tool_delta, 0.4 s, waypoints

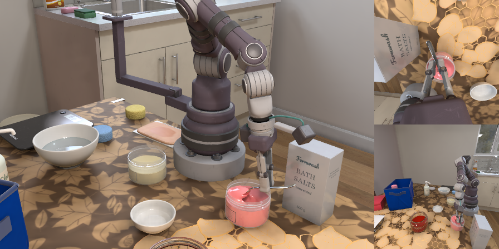R 147 400 636, 16 99 1, -52 10 -85, 6. Camera 492, 0 41 91, 100 -1 0

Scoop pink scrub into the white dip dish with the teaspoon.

R504507460499494501494
